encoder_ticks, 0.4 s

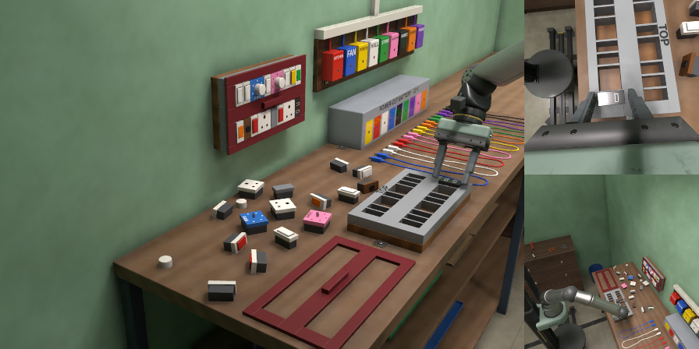R joints 52 49 25 81 8 69 -126, 531 -252 60, 1 50 -87, 100 0 1, 54. Torso joints 434. Base. Camera 199 909 546, 55 -74 -39, -81 -59 -1
2641,2600,2329,2973,2135,2836,611,54,434,0,0,2048

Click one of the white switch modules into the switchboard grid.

2632,2583,2326,2962,2129,2852,628,59,434,0,0,2048
